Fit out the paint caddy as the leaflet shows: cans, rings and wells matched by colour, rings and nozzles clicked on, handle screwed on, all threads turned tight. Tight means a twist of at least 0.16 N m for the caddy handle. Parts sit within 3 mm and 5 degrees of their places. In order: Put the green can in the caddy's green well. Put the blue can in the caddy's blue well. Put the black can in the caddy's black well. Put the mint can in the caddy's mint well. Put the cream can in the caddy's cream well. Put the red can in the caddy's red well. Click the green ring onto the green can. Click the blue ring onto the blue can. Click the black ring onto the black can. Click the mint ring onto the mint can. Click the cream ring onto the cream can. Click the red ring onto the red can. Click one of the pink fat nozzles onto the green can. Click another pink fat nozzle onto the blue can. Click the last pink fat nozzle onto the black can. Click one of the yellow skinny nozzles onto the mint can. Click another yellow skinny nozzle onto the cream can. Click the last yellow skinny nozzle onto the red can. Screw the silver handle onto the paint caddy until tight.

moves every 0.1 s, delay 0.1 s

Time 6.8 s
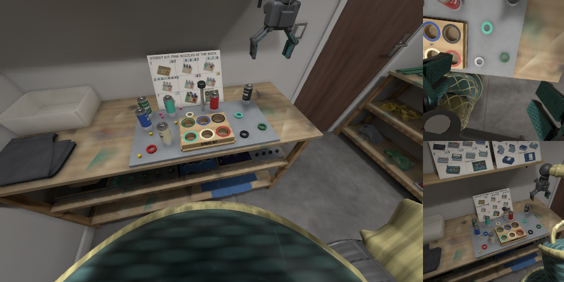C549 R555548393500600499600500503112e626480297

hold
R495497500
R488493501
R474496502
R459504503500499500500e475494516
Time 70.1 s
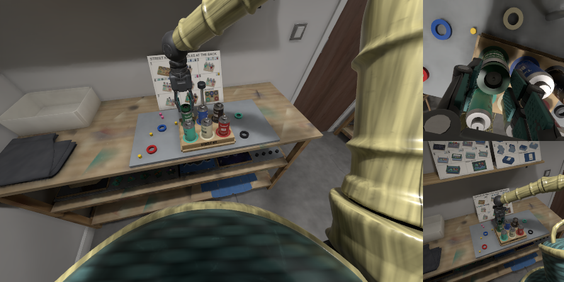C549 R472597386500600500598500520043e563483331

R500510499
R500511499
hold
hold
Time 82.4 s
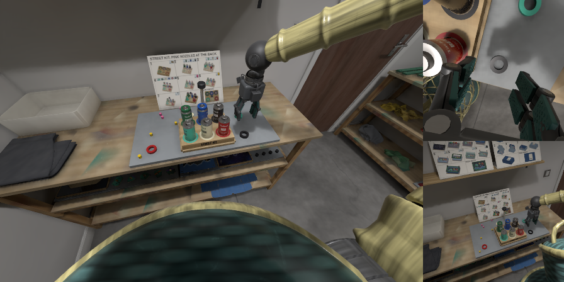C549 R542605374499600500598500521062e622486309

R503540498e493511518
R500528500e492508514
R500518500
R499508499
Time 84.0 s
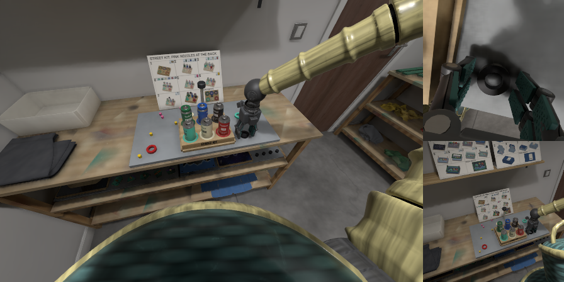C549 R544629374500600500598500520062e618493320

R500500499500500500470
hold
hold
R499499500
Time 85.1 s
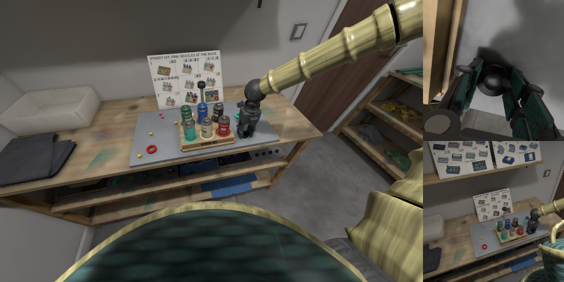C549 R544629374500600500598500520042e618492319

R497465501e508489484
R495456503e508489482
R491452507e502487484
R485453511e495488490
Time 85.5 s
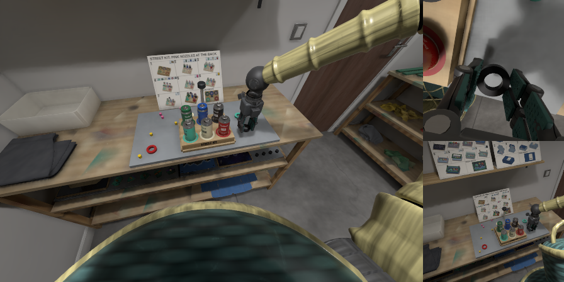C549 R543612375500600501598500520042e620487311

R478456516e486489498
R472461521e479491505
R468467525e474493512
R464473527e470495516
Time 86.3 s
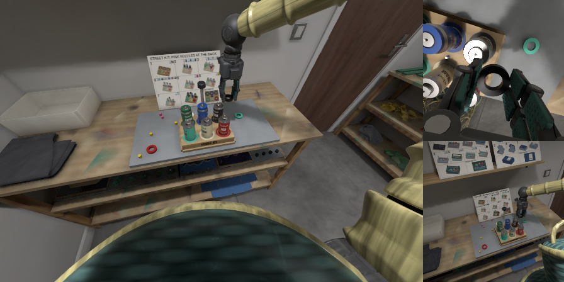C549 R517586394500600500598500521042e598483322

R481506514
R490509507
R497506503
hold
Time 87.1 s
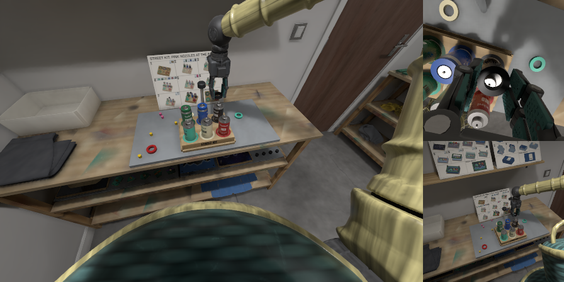C549 R509589400500600500598500521042e592484326

R501503493
R502507486
R503508486
R502507490
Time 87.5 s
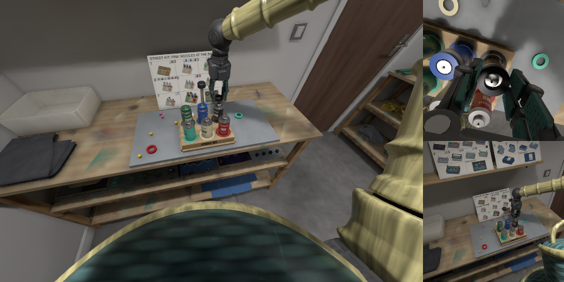C549 R510591396500600501598500521042e593483325

R501507494
R500507498
R500507499
R500507500e501504504
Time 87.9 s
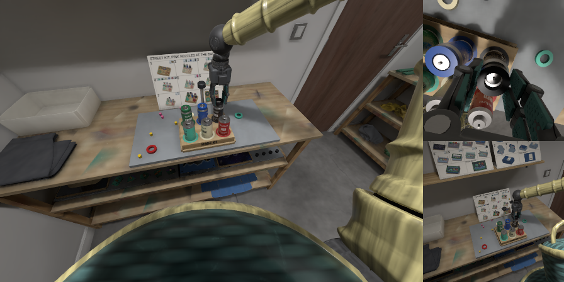C549 R511594394500600500598500521042e593484325

R500508500e501505505
R500510499
R499511499
R499510500
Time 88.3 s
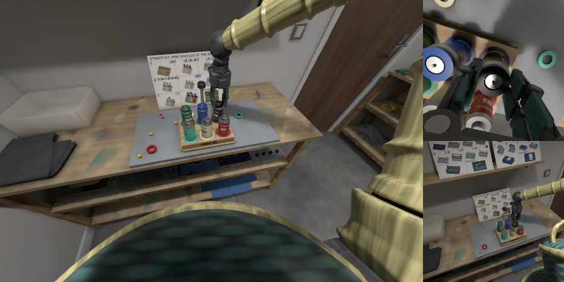C549 R511598394500600501598500520042e593485326

hold
hold
R500509499
hold
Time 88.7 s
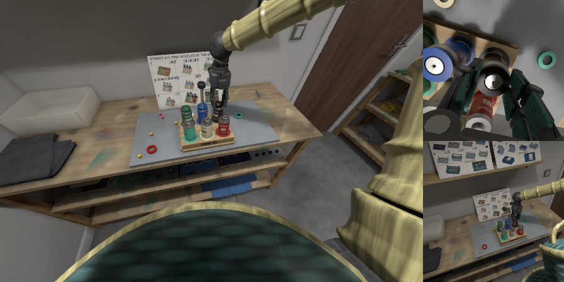C549 R511598395500600501598500520042e593485327

hold
R500506500
R500502500
R499499499
R499496499
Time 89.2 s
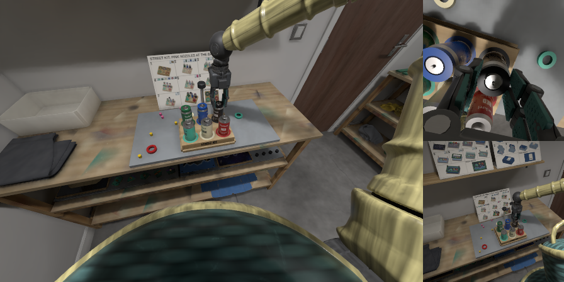C549 R511598394500600501598500520042e593485326

hold
hold
R500498500
hold
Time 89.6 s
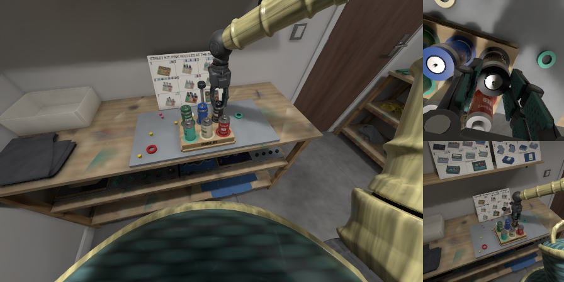C549 R511597394500600500598500521042e593484326

hold
hold
R499501500
R499503500500500500514
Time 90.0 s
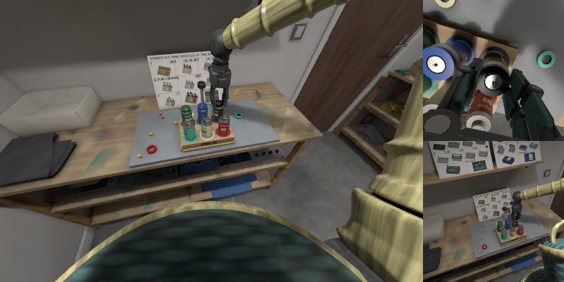C549 R511597394500600500598500521042e593485326

hold
R500500499
R500500499
hold
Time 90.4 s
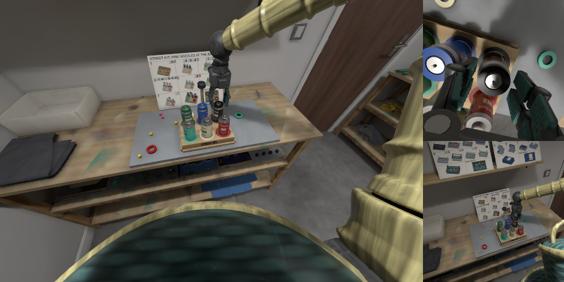C549 R511598394500600500598500521056e593485326

hold
R500489500e504499497
R503479502500500500506e508497494
R516475508e514497491
R529478515e520501491
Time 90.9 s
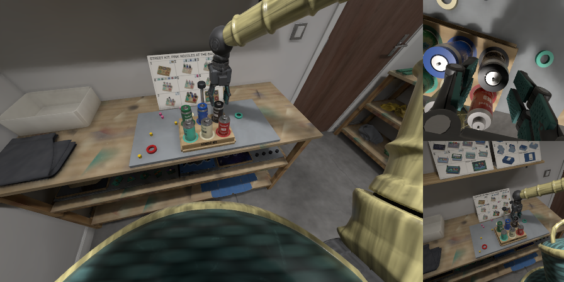C549 R512592395500600500598500521056e596484324

R539494521e524508496
R543513523e523515503
R540527522e520519508
R535535520e516520511
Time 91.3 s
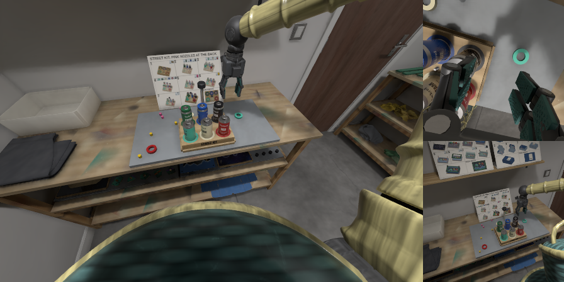C549 R529592404499600500598501521062e606489324

R528542515e511521513
R522545512e507521514
R514543507e503518514
R507538504e499515513
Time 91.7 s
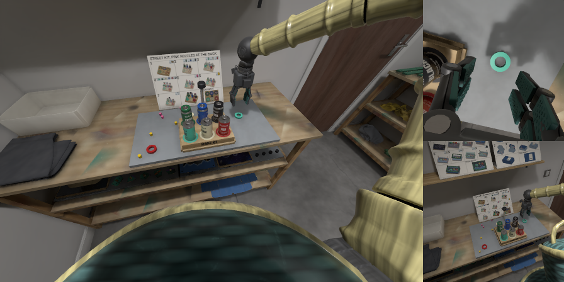C549 R540610410500600500598501521062e610498330

R502528501e497511510
R500518500e498507506
R500508499
hold
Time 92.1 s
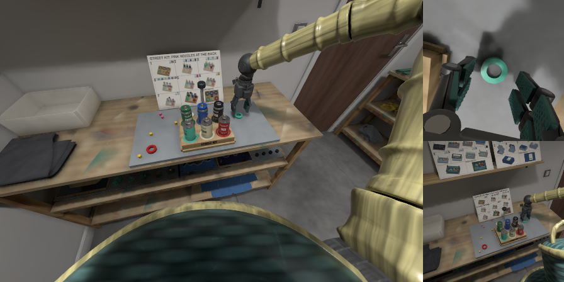C549 R541621411500600500598500521062e609502333

hold
hold
hold
R500509501
R500517502
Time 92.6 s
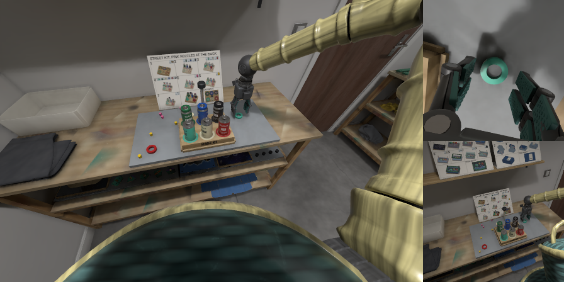C549 R541622411500600500598500521062e609502334

R500518502
R499513500
R499507499
hold
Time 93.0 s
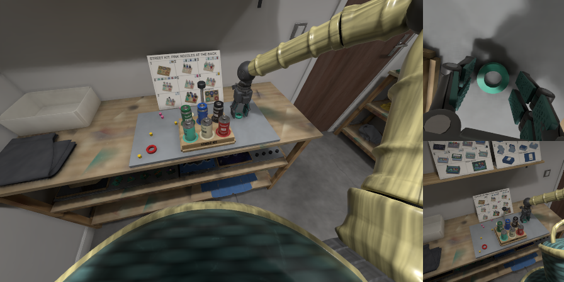C549 R541629411500600500598500521062e608505336

hold
R500499500500500500470
hold
hold
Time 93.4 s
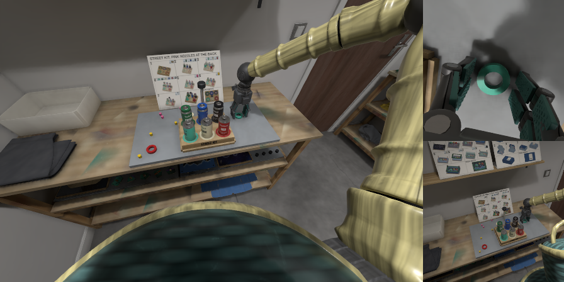C549 R542629411500600500598500521045e608505336

hold
hold
hold
R499489500e503497497
R499477499e505492492
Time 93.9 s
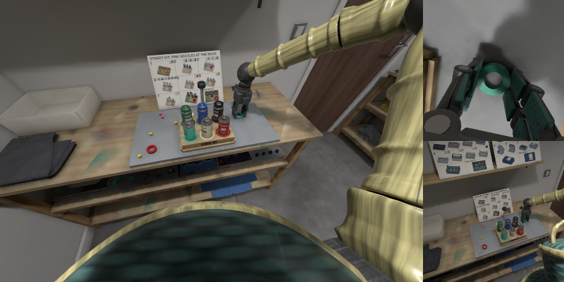C549 R542627411500600500598500521043e608504335

R498463498e504486487
R496453497e503482484
R490448494e500479483
R483450489e496478484
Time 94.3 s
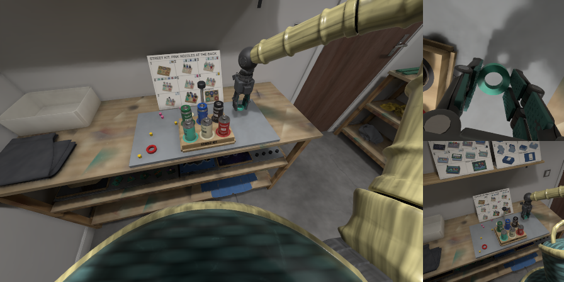C549 R539608410500600501598500521043e610497329

R475456483e490478486
R468462479e486478487
R463469475e483480490
R460474473e481481491
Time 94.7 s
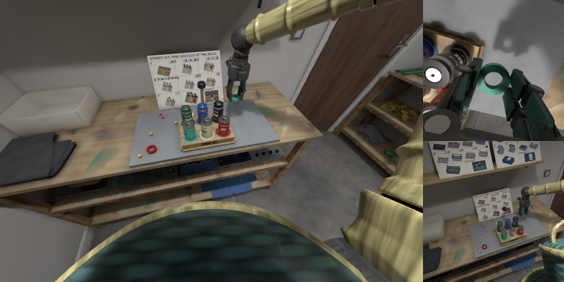C549 R526591401500600501598500521043e604487323

R458478472e478482493
R456481471e477484494
R456484471e476485494
R456487471e475486495
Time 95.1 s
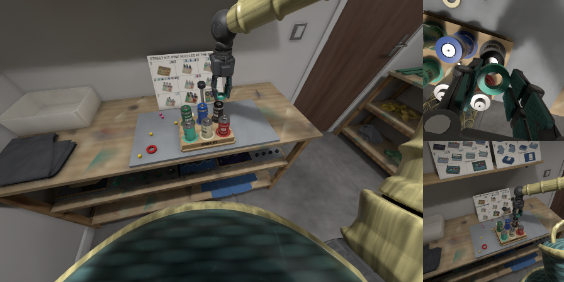C549 R508583389500600501598499521043e594479319

R455490470e473487496
R454493470e471488497
R454499469e469490498
R456504471e469492499
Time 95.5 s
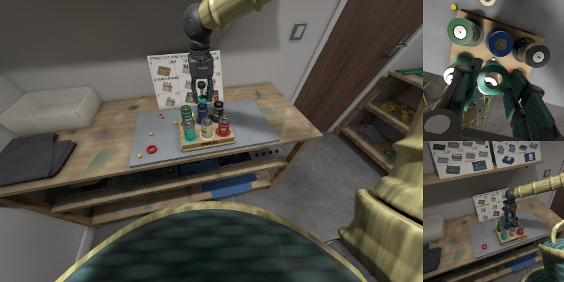C549 R488580375501600500598499520043e581473317

R463512476e472496502
R473518482
R485519490
R494516496
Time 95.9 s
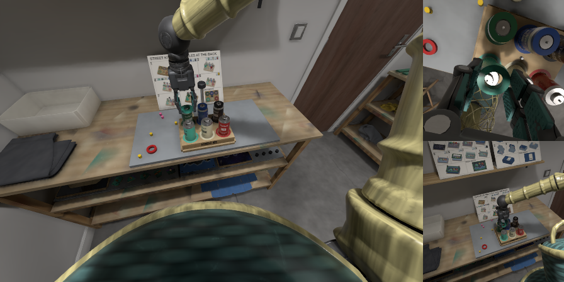C549 R476587367501600500598499521043e570472319

R499509499
hold
hold
R502503493
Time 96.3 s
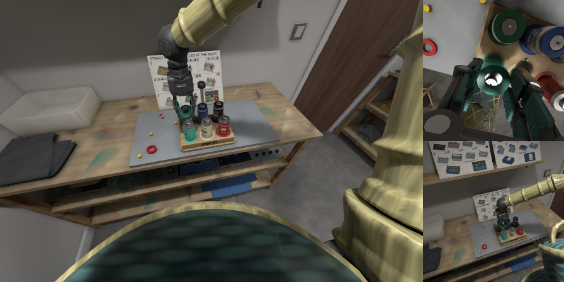C549 R476589367500600500598500520043e569473319

R504506486
R504507486
R503506490
R502507495e503502502
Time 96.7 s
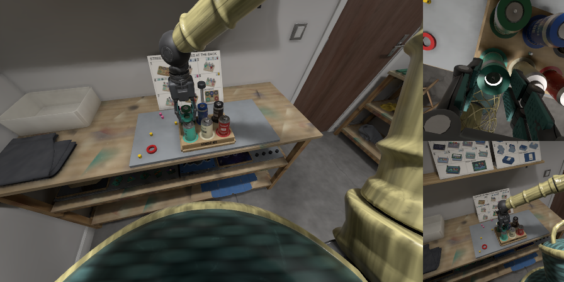C549 R477592362500600500598500520043e569471318

R501507498
R500507499
R499508499
R499509500
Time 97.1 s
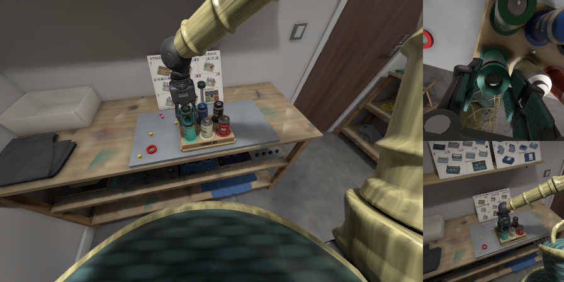C549 R477595361500600500598500520043e569472319

R500510500
R501510500
R500510500
R500511500
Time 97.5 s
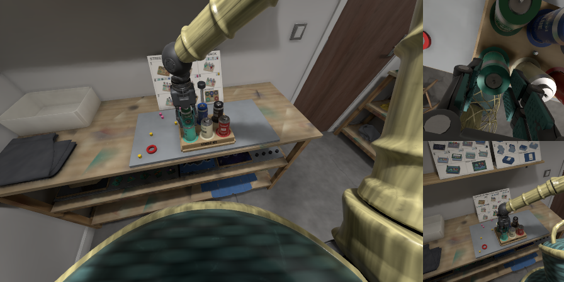C549 R477598362500600501598500521043e568473320

hold
hold
R500505500
R500502500
R500499500
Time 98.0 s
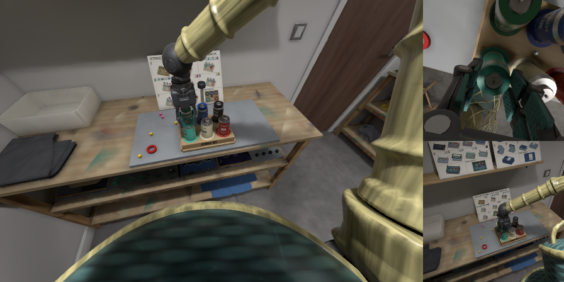C549 R478597362500600500598500521043e568473319

R500496499
R499495499
R499497500
hold
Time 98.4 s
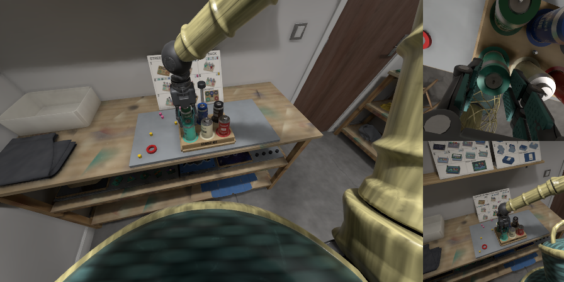C549 R477596361500600500598500520043e568472319

hold
hold
hold
R500501500
R500502500500500500513
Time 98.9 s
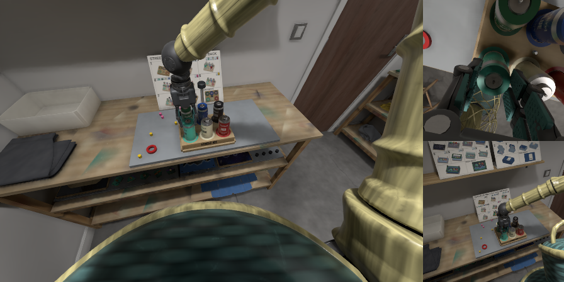C549 R478597361500600500598500520043e568472319

R500502500e503503503
Re503503503
hold
hold
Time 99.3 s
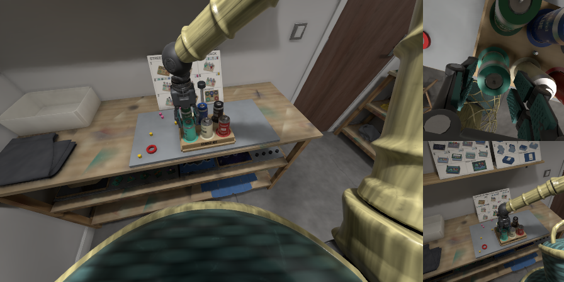C549 R478597361500600500598500520056e568473320

hold
R499491503
R499483509500499500506
R497480522500496500500
R495481536500493500500
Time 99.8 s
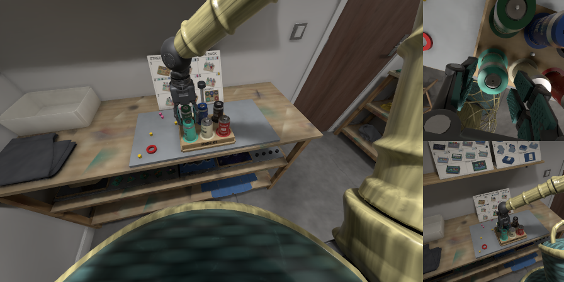C549 R477592364500600500598500522062e570473320

R493485545500490500500e501518521
R492489548500489500500e499523525
R493496549500489500500e494524526
R493503550501488500500e490526527
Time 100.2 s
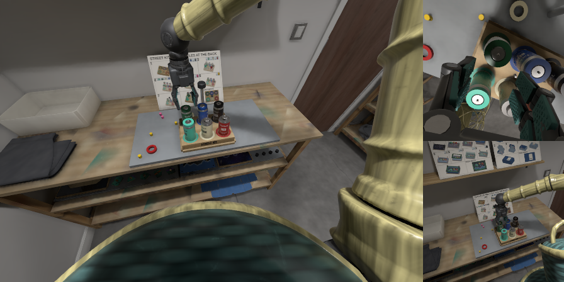C549 R474586384500600499593500536062e569482330

R492511549501488500500e488528527
R492518546501488500500e486530527
R494529538501490500500e487530525
R495539529501493500500e488530523
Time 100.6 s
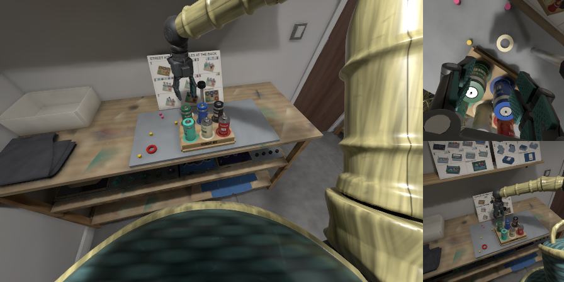C549 R471592405500600499585500552062e564496342

R497545519501496500500e489527519
R498547511e491523516
R498543504e493518512
R499536501e495514509
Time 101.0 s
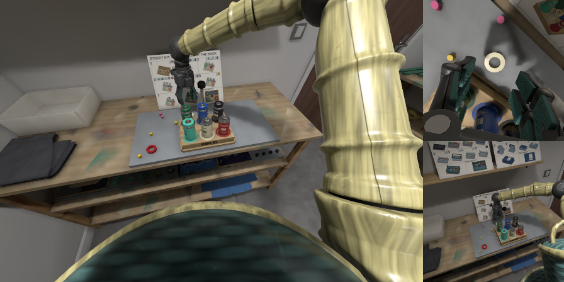C549 R470611412500600499583500556062e560507350

R500525499e497510506
R500516499
R500508499
hold
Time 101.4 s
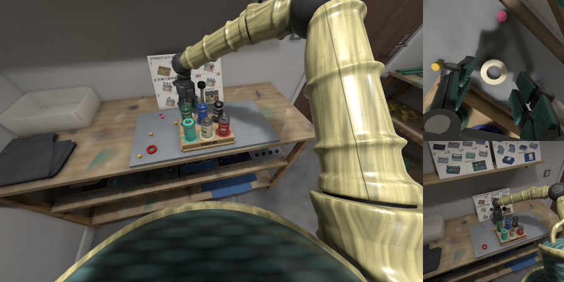C549 R470621412500600500583500556062e558510351

hold
R501509500
R502518500
R501519499
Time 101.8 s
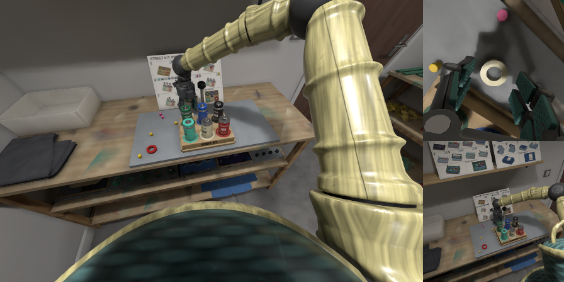C549 R471624412500600500583500556062e558511352

R500514499
R500508499
hold
hold
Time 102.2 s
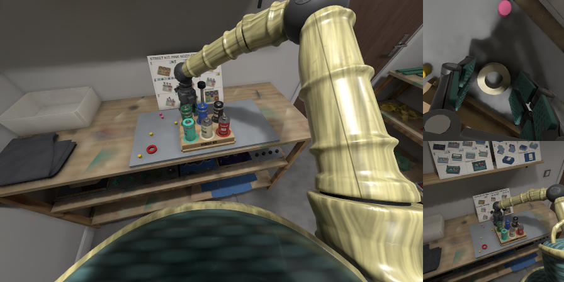C549 R471629412500600500583500556062e557513353

R500499500500500500470
hold
hold
hold
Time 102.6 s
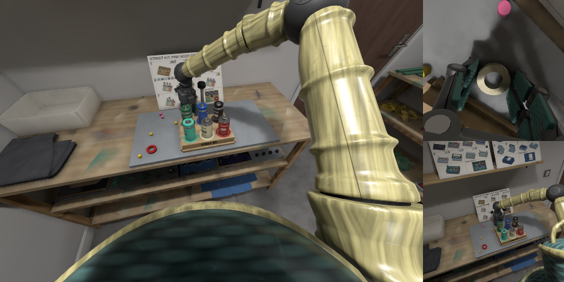C549 R471629412500600500583500556043e557513353

hold
hold
R500490500e504497498
R500478500e506492495
R500465499e506485492
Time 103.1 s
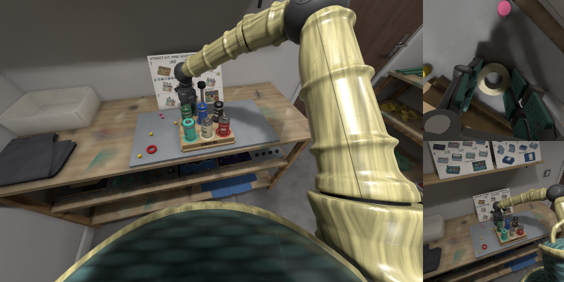C549 R471626412500600500583500556043e559511352

R499456499e506481489
R500449499e507479487
R502449497e508478486
R506450491e512476483
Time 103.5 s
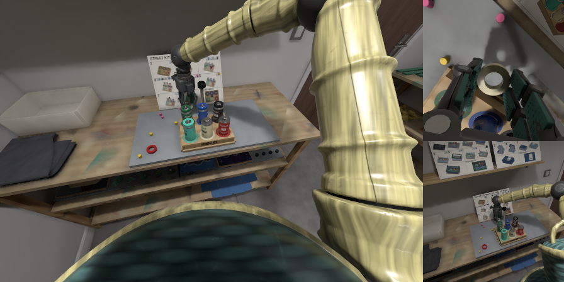C549 R471607412500600500583500556043e562502346

R511454482500501500500e517474480
R517464471500507500500e522471476
R522474463499512500500e524469473
R525486458499514500500e525471472
